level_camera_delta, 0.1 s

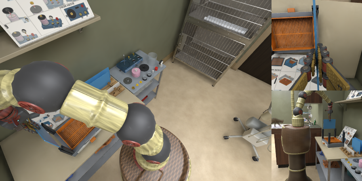R -547 695 228, 0 100 0, -62 -1 -79, 3. Base. Camera 1074, 0 82 57, 100 -1 0

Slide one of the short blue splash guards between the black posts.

R500510500500500500497 B500500500
